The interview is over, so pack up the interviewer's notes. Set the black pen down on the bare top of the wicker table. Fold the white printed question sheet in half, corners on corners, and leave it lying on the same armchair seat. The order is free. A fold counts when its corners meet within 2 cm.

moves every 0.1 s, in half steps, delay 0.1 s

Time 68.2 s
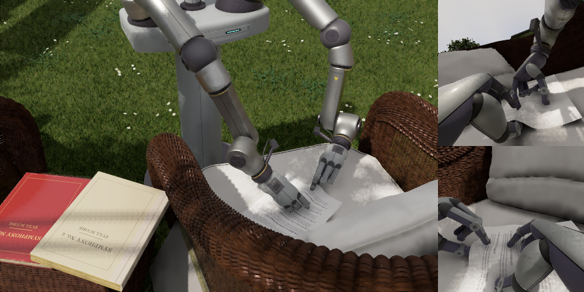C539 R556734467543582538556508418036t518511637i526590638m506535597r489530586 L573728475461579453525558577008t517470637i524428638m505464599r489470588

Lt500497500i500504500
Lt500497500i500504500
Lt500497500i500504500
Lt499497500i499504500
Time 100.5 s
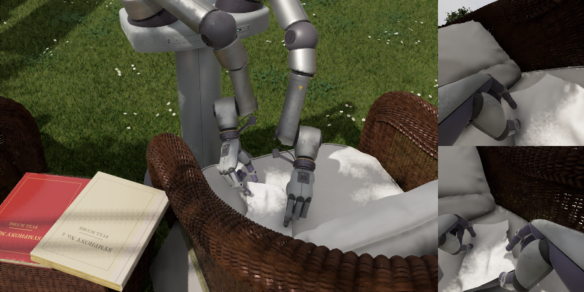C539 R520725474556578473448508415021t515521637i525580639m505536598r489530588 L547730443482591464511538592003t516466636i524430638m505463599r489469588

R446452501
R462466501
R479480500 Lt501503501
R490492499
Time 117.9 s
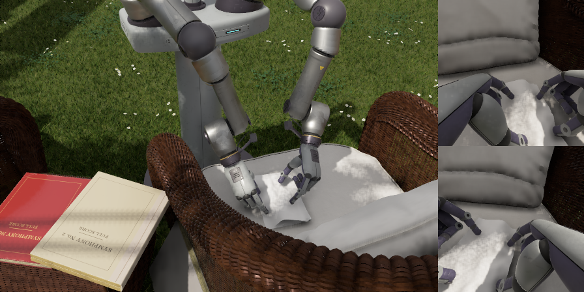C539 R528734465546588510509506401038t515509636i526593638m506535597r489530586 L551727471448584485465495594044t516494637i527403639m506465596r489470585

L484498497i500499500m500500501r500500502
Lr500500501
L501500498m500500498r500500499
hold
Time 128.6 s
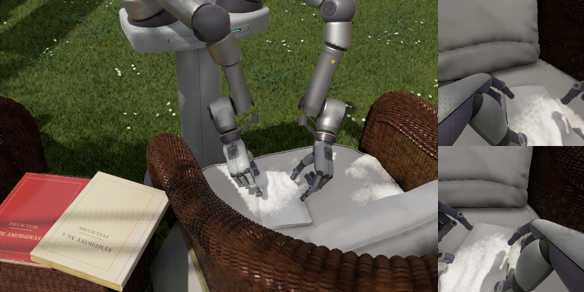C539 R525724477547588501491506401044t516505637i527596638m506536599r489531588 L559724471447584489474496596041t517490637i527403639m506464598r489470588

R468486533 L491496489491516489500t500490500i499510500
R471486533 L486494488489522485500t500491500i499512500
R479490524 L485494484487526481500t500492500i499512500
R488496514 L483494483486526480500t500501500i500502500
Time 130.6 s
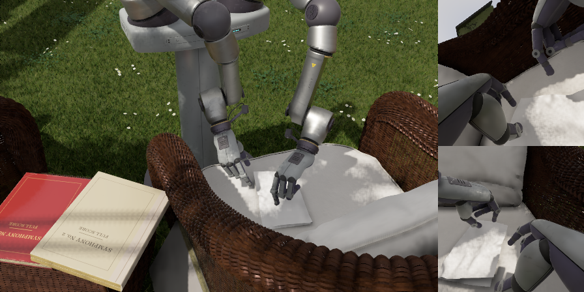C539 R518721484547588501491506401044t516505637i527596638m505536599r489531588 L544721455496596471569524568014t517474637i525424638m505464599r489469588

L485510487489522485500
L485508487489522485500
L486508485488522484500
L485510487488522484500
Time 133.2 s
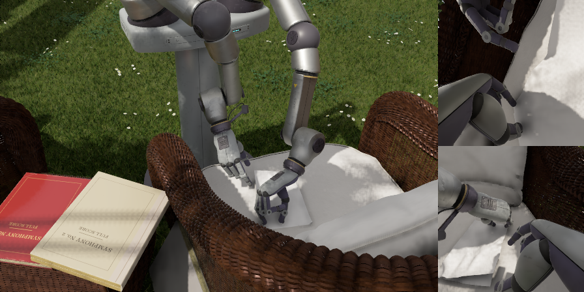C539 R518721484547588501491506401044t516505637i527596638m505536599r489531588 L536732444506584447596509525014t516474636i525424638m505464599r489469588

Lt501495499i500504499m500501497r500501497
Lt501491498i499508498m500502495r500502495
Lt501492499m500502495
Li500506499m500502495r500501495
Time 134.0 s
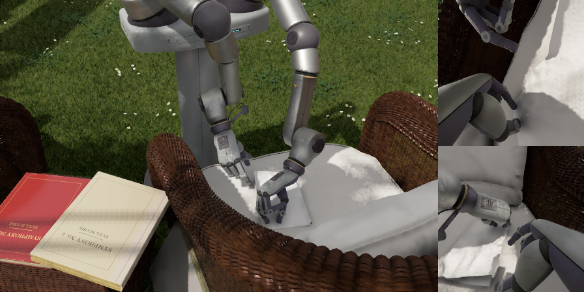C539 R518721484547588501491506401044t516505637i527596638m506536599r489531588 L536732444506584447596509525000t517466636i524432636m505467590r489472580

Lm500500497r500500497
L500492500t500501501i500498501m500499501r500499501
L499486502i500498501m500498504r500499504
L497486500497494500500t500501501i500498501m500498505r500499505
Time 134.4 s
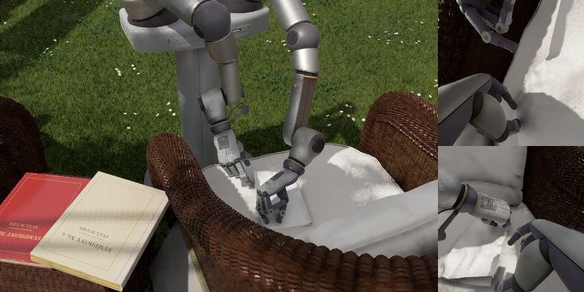C539 R518721484547588501491506401044t516505637i527596638m505536599r489531588 L536731444506584447596509525001t517467636i524431637m506468586r489472576

L494494500497490500500i500500501m500499505r500499505
L494498500498490499500i500501500m500497510r500498509
Lt500498500i500501500m500498507r500499506
Lt500499500i500501500m500498505r500499505
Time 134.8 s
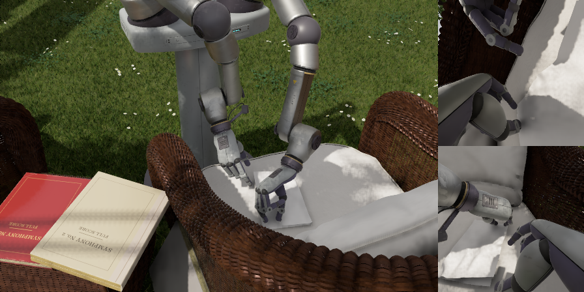C539 R518721484547588501491506401044t516505637i527596638m506536599r489531588 L535729444509583446595510530004t516468637i524430638m506466593r489471583

hold
L498500499500496500500
L494500498500486500500
L493502499498482499500
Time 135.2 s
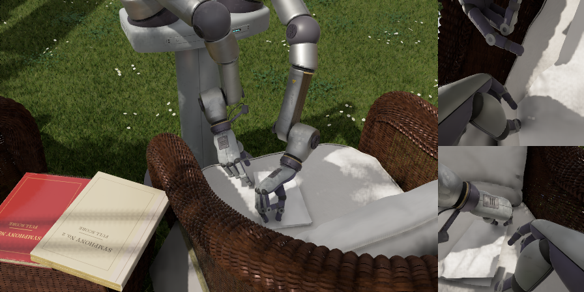C539 R518721484547588501491506401044t516505637i527596638m505536599r489531588 L535729444510583446595509531003t517466637i524431638m506464598r489470588

L494502500498484499500
L496502502498488499500
L494506500498490499500
L497512500498492499500
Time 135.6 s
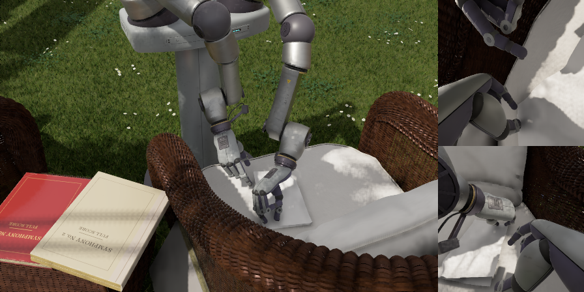C539 R518721484547588501491506401044t516505637i527596638m506536599r489531588 L534729444517583446590510543003t517466637i524431638m505464598r489470588

L498512499
L498510499
L500508500
hold
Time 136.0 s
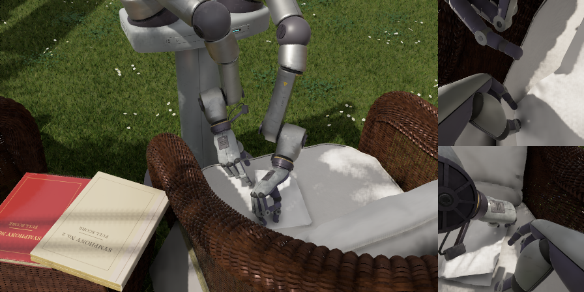C539 R518721484547588501491506401044t516505637i527596638m506536599r489531588 L534731444519582446588510546003t516467637i524432638m505464598r489470588

hold
Li500499500
hold
L502506501500500503500
L502506501499500507500i500498501
L502506501499500507500
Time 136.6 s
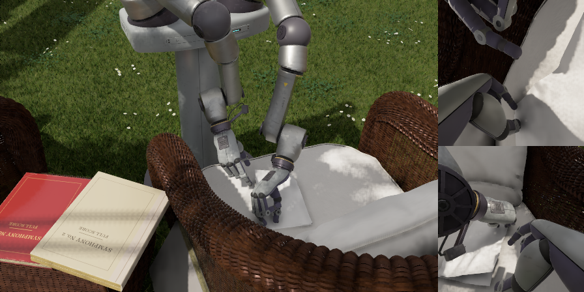C539 R518721484547588501491506401044t516505637i527596638m506536599r489531588 L534732444518582446588511546003t516466637i524432638m505464598r489470588

L500506503499500504500
Lt501501501
hold
Lt502502501
L499506502501502498500t501495500i499505500
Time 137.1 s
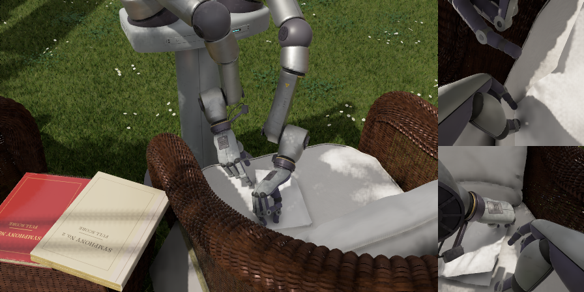C539 R518721484547588501491506401044t516505637i527596638m506536599r489531588 L534732444515582445588514546002t516466637i524431638m505464598r489470588

L497506500501502496500
Lt501494500i500506500
L499508502501500498500t501493499i499508499
L502508501t501493499i500503499
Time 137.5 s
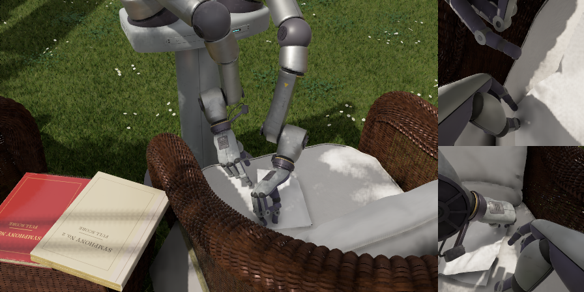C539 R518721484547588501491506401044t516505637i527596638m506536599r489531588 L533732444517582445588512545000t516464638i524434639m506463599r489470588

Lt501493499
Lt500493499
hold
Lt500493499
Lt500493499
Lt500492499
Lt500492499
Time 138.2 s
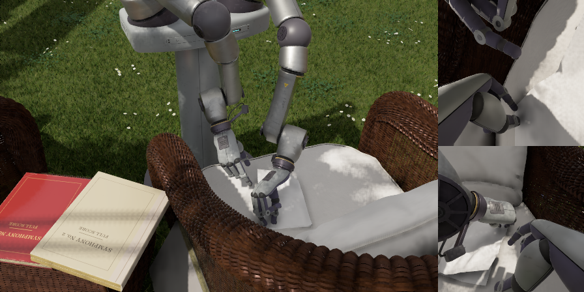C539 R518721484547588501491506401044t516505637i527596638m505536599r489531588 L534732444517582445588512545000t517460638i524434639m505462599r489470588

Lt500491499
Lt500490499
L500506503t500492498i500505499
Lt500488496i499509497m500503496r500501498
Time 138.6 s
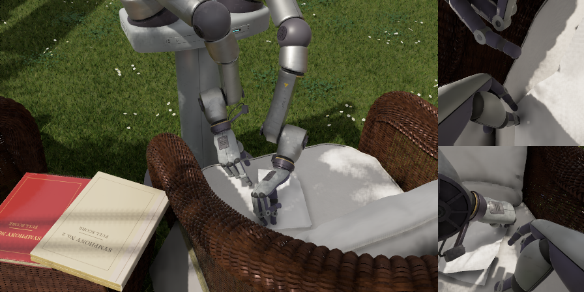C539 R518721484547588501491506401044t516505637i527596638m505536599r489531588 L534732444517582445588512545000t517458639i524434639m505462600r489470588

Lt501484494i499514496m500502495r500502495
Lm500502495
Lm500502495r500501495
Lm500502495r500501495
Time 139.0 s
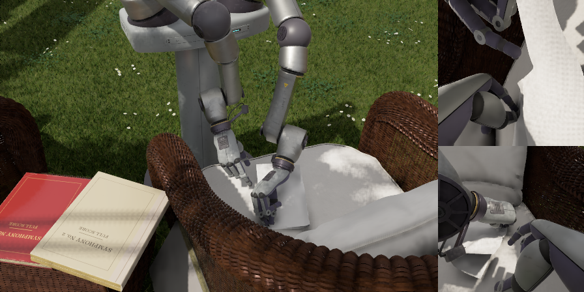C539 R518721484547588501491506401044t516505637i527596638m506536599r489531588 L533732444517582445588512545000t518453637i523438638m506462598r489471583

Lr500501495
Lm500502495r500501495
Lr500501495
Lm500502495r500501495
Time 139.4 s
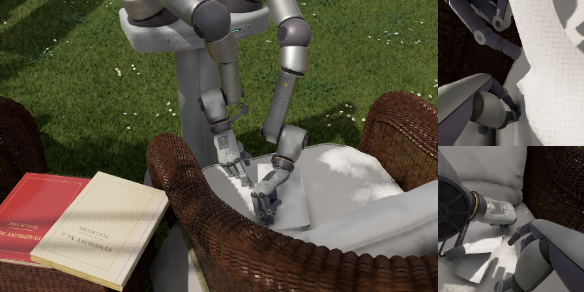C539 R518721484547588501491506401044t516505637i527596638m506536599r489531588 L533732444517582445588512545000t518452637i523438638m505462596r489473577

Lr500500496
Lm500502495r500500497
Lr500499497
Lm500502495
hold
Lm500501496
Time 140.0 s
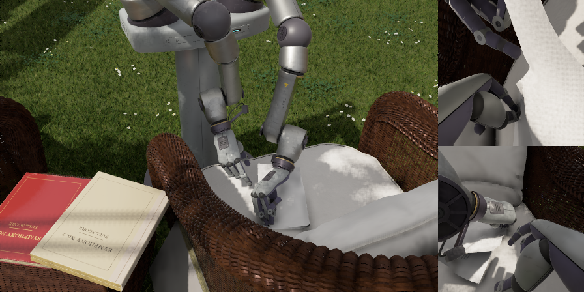C539 R518721484547588501491506401044t516505637i527596638m505536599r489531588 L533732444517582445588512545000t518452637i523438638m505463595r489472571

L502504501t500494498i500507497m500501497r500500502
L502500501t499507500i500497499m500502500r500499509
L503498503t499518500i501488500m500501503r500498515
L502498501t499519500i501486500m500501504r500497515
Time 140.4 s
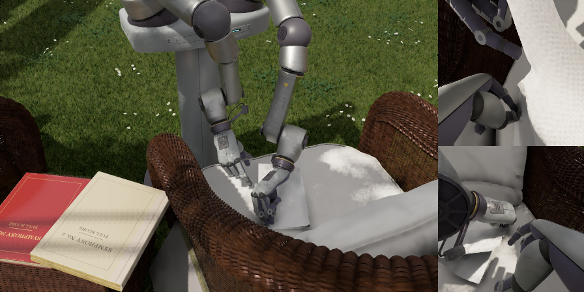C539 R518721484547588501491506401044t516505637i527596638m506536599r489531588 L533732444517582445588512545000t518452637i523438638m505463594r489472572

L500496500t498518500i501487500m500499502r500498509
Lt499513500i501494500m500500502
L500498500t500507500i500499500m500500501
L500498500t500501500
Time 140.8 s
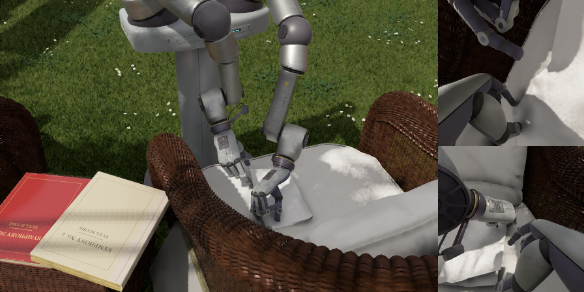C539 R518721484547588501491506401044t516505637i527596638m506536599r489531588 L534731444517582446588512545015t516474636i525423638m506464598r489469588

L500490500t500498500
L502478501i500501500
L505466504
L509454508
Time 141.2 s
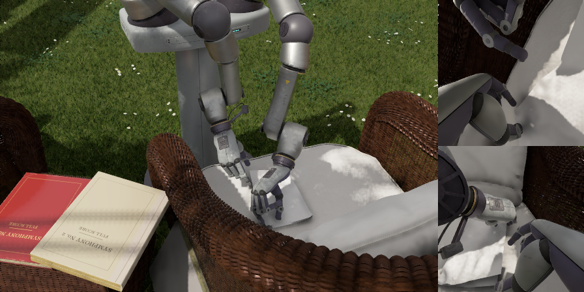C539 R518721484547588501491506401044t516505637i527596638m506536599r489531588 L534729444517582446588512545015t516475636i525423638m506464599r489469588

L517454520
L529464533
L529476533
L523484525
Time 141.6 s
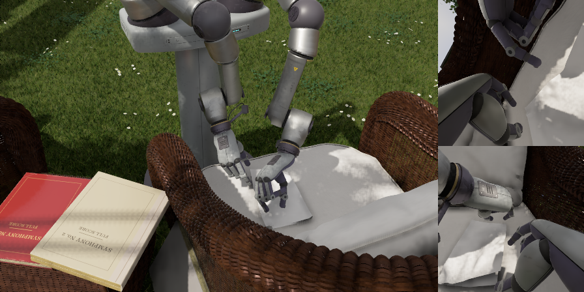C539 R518721484547588501491506401044t516505637i527596638m505536599r489531588 L538719449517582445588512545014t516474636i525424638m506464599r489469588

L512490513
hold
hold
L499502502
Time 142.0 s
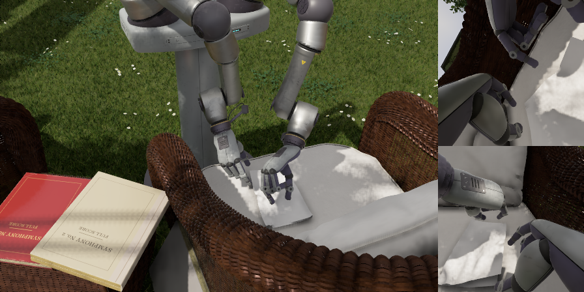C539 R518721484547588501491506401044t516505637i527596638m506536599r489531588 L541717452517582445588512545014t516474636i525424638m506464599r489469588

hold
hold
L500500500503496503500t500505500i500495500
L502500501503494505500t500511500i501489500
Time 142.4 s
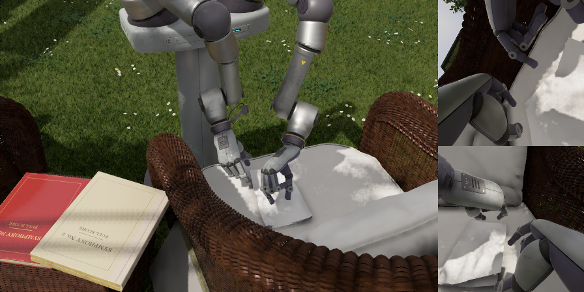C539 R518721484547588501491506401044t516505637i527596638m505536599r489531588 L541717452517582446588512545014t516474636i525424638m505464599r489469588

L506500502506488511500t500515500i501485500
L508502507510482516500t500516500i501485500
L508502507510480519500
L509502508510478519500
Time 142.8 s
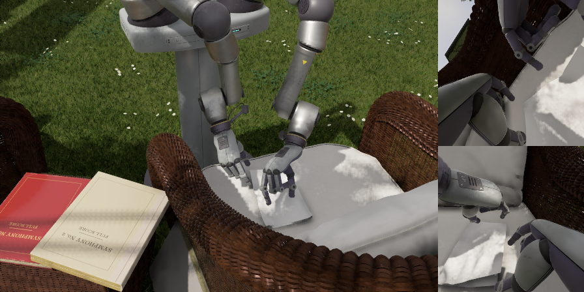C539 R518721484547588501491506401044t516505637i527596638m506536599r489531588 L542717453515586451583516554036t516489637i526409638m505464599r489469588

L509500508510478519500
L508500507510478519500
L509500505511478518500
L510500506511480518500
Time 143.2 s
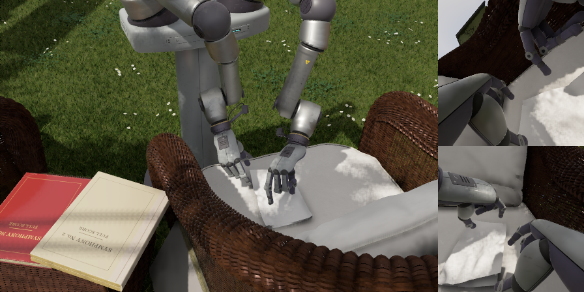C539 R518721484547588501491506401044t516505637i527596638m506536599r489531588 L543718456508592461568524570045t516495637i527404638m506464599r489469588

L509502508511478520500
L509502508511478520500
L509502508510478519500
L510502506510478519500
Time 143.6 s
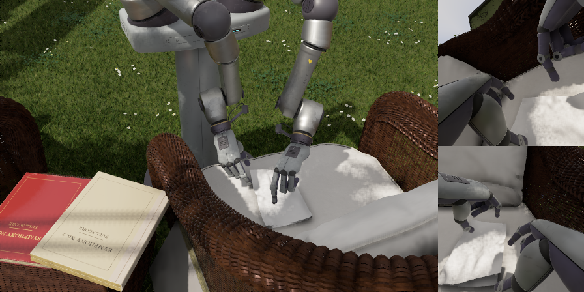C539 R518721484547588501491506401044t516505637i527596638m505536599r489531588 L545718458500595470552526581045t516495637i527404638m506464599r489469588

L509502508510478519500
L509502508510480519500
L509502508513480519500
R499500502 L509502508511478518500
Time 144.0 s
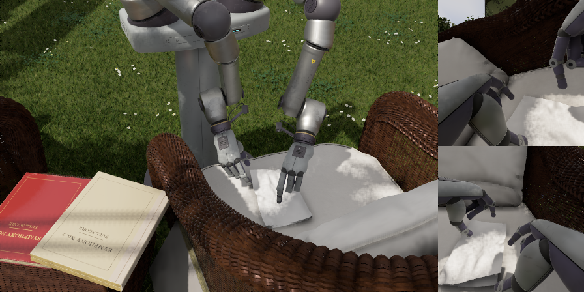C539 R518721484547588501491506401044t516505637i527596638m505536599r489531588 L547719460489597476534526590045t516495637i527404638m506464599r489469588

R495502506500500497500 L511502509510478519500
R491504513499500492500 L511504509511478520500
R482508524500500484500 L509504508511478520500
R477510533500500479500 L509502508510478519500
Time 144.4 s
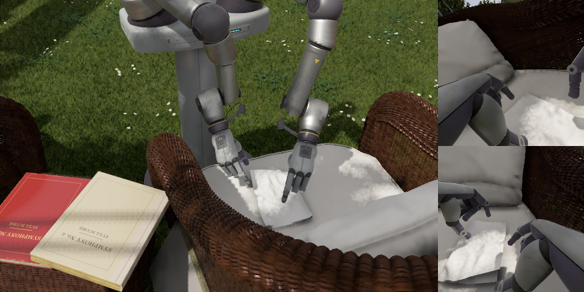C539 R517721486551586501491506401044t516505637i527596638m506536599r489531588 L548719462478596482515521597045t516495637i527404638m505464599r489469588

R474512536498500477500 L511502509511478518500
R477514536498500477500 L509504508511480518500
R486524528500500482500 L508504509510480519500
R497536519499500489500 L509504511511478520500
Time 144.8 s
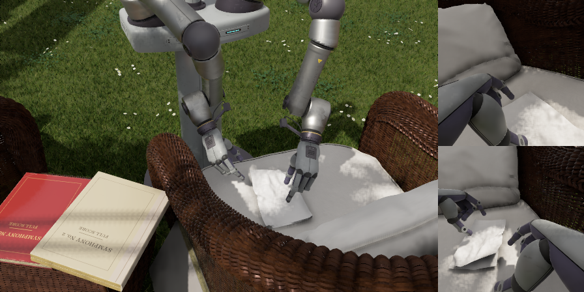C539 R512724494564577501492507401044t516505637i527596638m505536599r489531588 L550720464467593485496514599045t516495637i527404638m505464599r489469588

R503536508 L511502509511478520500
R505528504 L511502509510478519500
R503516503 L511504509511478518500
L509506508511480518500
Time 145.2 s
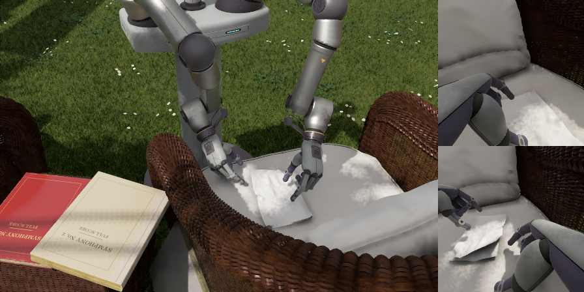C539 R513731495567575500493507401044t516505637i527596638m505536599r489531588 L552720466456589486478504597045t516495637i527404638m506464599r489469588

L509518508510482516500
L506532508507484514500
L502542504
L502544501502498501500
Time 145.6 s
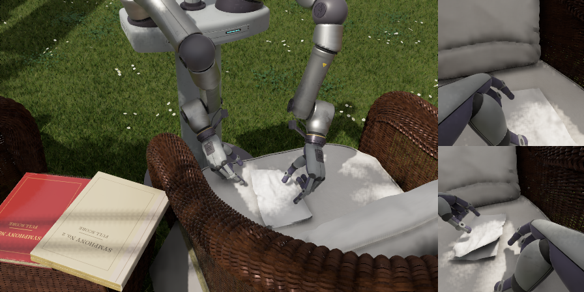C539 R513731496567575500493507401044t516505637i527596638m506536599r489531588 L553725468448584485466495594045t516495637i527404638m506464599r489469588

L500534500
L500522500
L500514500
L500512500
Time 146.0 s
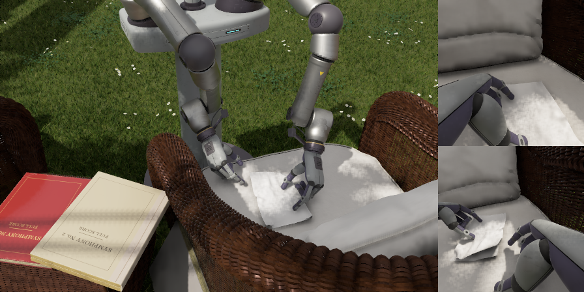C539 R513731495566575500493507401044t516505637i527596638m505536599r489531588 L553732468447584486466494594045t516495637i527404638m506464599r489469588

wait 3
Lt500499500
hold
hold
Lt500499501
hold
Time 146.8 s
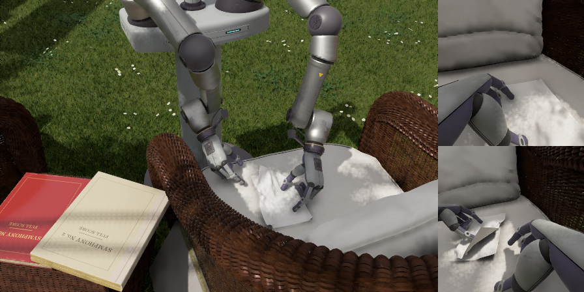C539 R513731495566575500493507401044t516505637i527596638m506536599r489531588 L553733468448584486466494594045t517495637i527404638m505464599r489469588

hold
Lt499499500
R501500496503500500500
R502500489504498501500
R506500478506496502500
R510500461511494502500
